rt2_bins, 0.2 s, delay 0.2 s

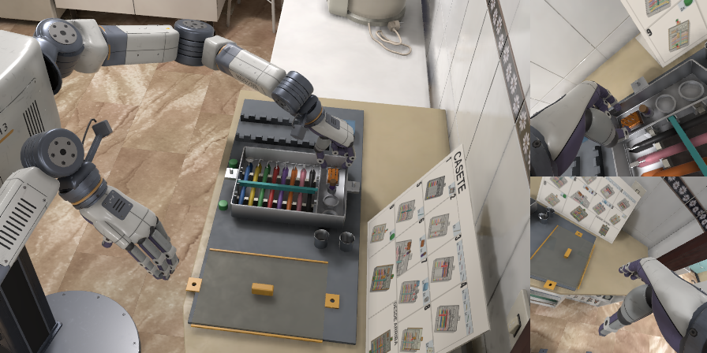R 450 -150 268, 0 0 -100, 100 0 0, 96, tips 15 -12 123, 21 106 124, 4 106 125, -13 107 122, -28 104 102. L 659 382 60, 3 2 -100, -97 -25 -3, 19, tips 16 -23 124, 16 -71 124, 7 -43 68, -10 -41 60, -22 -40 55. Base. Camera 840 -688 1078, -22 67 -71, 94 33 2

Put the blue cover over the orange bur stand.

0 128 128 128 128 128 128 0 128 128 128 128 128 128 128 128 128 128 128 128 128 128 128 127 162 135 127 129 126 184 128 123 128 129 133 128 128 128 128 128 128 129 128 128 129 128 128 128
